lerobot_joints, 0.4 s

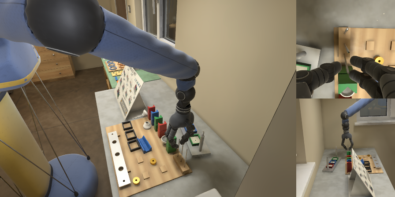R joints 91 53 -121 83 -64 4 -56, 762 -546 870, -6 -4 -100, -100 6 6, 15, tips 0 -19 177, 15 18 178, -15 18 178. Torso joints 848. Base. Camera 462 -1011 1471, 27 79 -54, 94 -34 -4
{"j1.pos": 91.2, "j2.pos": 53.2, "j3.pos": -121.0, "j4.pos": 83.1, "j5.pos": -64.3, "j6.pos": 3.6, "j7.pos": -56.3, "grip.pos": 10, "thumb_x.pos": 0.0, "thumb_y.pos": -19.4, "thumb_z.pos": 176.7, "index_x.pos": 15.2, "index_y.pos": 17.8, "index_z.pos": 177.8, "middle_x.pos": -15.2, "middle_y.pos": 17.7, "middle_z.pos": 178.3, "t1.pos": 848.1, "forward.pos": 0.0, "left.pos": 0.0, "turn_left.pos": 0.0}

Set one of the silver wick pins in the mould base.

{"j1.pos": 88.7, "j2.pos": 52.6, "j3.pos": -120.9, "j4.pos": 81.6, "j5.pos": -62.1, "j6.pos": 3.0, "j7.pos": -56.7, "grip.pos": 10, "thumb_x.pos": 0.0, "thumb_y.pos": -18.7, "thumb_z.pos": 176.0, "index_x.pos": 15.2, "index_y.pos": 18.0, "index_z.pos": 177.8, "middle_x.pos": -15.2, "middle_y.pos": 17.5, "middle_z.pos": 177.5, "t1.pos": 848.2, "forward.pos": 0.0, "left.pos": 0.0, "turn_left.pos": 0.0}
